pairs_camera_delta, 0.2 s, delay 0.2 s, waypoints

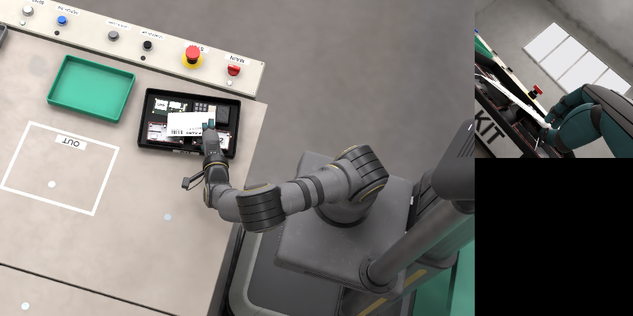R -81 -68 1847, -13 -31 94, 1 -95 -31, 9, tips 13 29 103, 17 50 104, 3 51 104. Camera 1708, 10 -40 -91

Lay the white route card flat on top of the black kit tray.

position x=+4 y=+10 z=-36 rotation rx=-6.3 ry=+0.1 rz=-0.8 grip=+20 thumb thumb_x=+0 thumb_y=-12 thumb_z=+1 index index_x=+1 index_y=+11 index_z=+1 middle middle_x=+0 middle_y=+10 middle_z=+1
